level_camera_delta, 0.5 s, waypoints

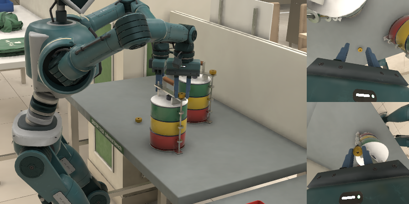R 112 541 1515, 0 100 1, -100 0 8, 26. L 43 613 1804, 0 100 -1, -19 0 -98, 50. Base. Camera 1584, 1 35 94, 100 -3 0

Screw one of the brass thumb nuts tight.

R500500499500506501515 L500500500 B500500500
